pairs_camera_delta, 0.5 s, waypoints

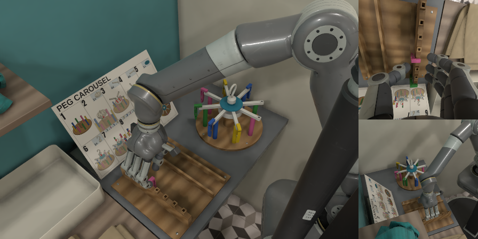R -93 157 868, -7 79 61, -62 45 -65, 38, tips 0 -32 176, 30 30 178, 0 29 178, -30 30 178. Base. Camera 847, -4 -70 -71

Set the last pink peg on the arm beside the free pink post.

position x=+1 y=+27 z=+26 rotation rx=+0.0 ry=+0.4 rz=+0.3 grip=-1 thumb thumb_x=+0 thumb_y=+0 thumb_z=+0 index index_x=+0 index_y=+0 index_z=+0 middle middle_x=+0 middle_y=+0 middle_z=+0 ring ring_x=+0 ring_y=+0 ring_z=+0 | base forward=+0 left=+0 turn_left=+0.0
